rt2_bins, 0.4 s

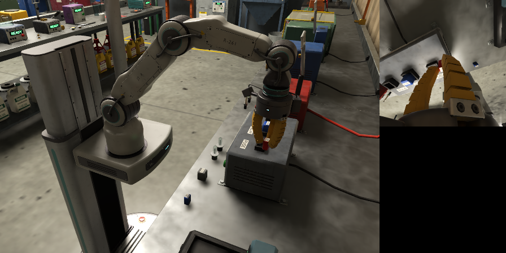R 550 19 206, 1 0 -100, -16 -99 0, 18. Camera 616 -642 643, -36 77 -52, 91 42 0

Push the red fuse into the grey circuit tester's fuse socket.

0 115 159 125 128 129 156 246
